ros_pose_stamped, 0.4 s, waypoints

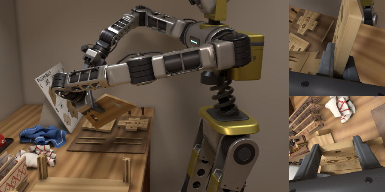R 516 -158 1050, 53 32 -79, -37 -75 -55, 55. L 457 -27 976, -62 -50 -60, -9 81 -59, 11. Base. Camera 524 1278 1388, -17 -95 -27, -98 17 0
right_pose: {position: {x: 0.5163, y: -0.1582, z: 1.0503}, orientation: {x: -0.909, y: 0.260, z: -0.223, w: 0.238}}
right_gripper: {position: 0.0546}
left_pose: {position: {x: 0.4569, y: -0.0275, z: 0.9761}, orientation: {x: -0.061, y: -0.891, z: 0.306, w: 0.329}}
left_gripper: {position: 0.0107}
base: {forward: 0.0000, left: 0.0000, turn_left: 0.000}

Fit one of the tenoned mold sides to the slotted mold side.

right_pose: {position: {x: 0.5097, y: -0.1425, z: 1.0333}, orientation: {x: -0.907, y: 0.263, z: -0.221, w: 0.244}}
right_gripper: {position: 0.0444}
left_pose: {position: {x: 0.4563, y: -0.0270, z: 0.9756}, orientation: {x: -0.063, y: -0.890, z: 0.307, w: 0.330}}
left_gripper: {position: 0.0000}
base: {forward: -0.0005, left: 0.0002, turn_left: 0.000}
